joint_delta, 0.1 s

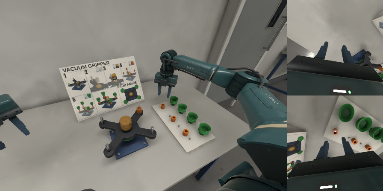R joints 80 53 -76 77 -97 95 75, 531 -359 119, -1 1 -100, -78 -63 0, 42. L joints 100 53 -88 106 -82 98 -96, 440 233 203, 0 0 -100, 50 -87 0, 44. Torso joints 358. Base. Camera 108 -37 500, 73 -33 -60, -42 -91 0

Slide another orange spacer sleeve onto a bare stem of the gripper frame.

R474501493492488467491500 B500500500
